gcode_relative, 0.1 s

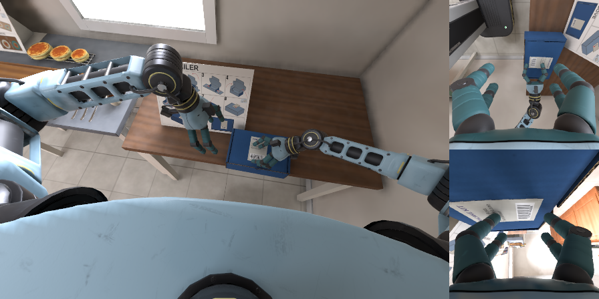R 387 -100 884, 1 68 -73, -100 6 4, 65, tips 18 -43 131, 19 38 131, -19 38 131, -19 -38 131. L 348 68 1091, -2 -34 -94, 100 -7 0, 90, tips 19 53 132, 19 -53 131, -19 -53 131, -19 53 131. Base. Head 6 66. Camera 112 6 1519, 40 4 -91, 11 -99 0

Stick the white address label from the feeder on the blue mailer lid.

T1 G91 G1 X0.5 Y-0.1 Z4.8 A-1.2 B0.0 C0.0 S49.0
T1 M100 (thumb) -0.5 4.7 -0.1
T1 M100 (index) 0.0 -6.6 -1.0
T1 M100 (middle) 0.0 -6.6 -1.0
T1 M100 (ring) 0.0 6.6 -1.0
T2 G91 G1 X0.3 Y-0.1 Z-0.1
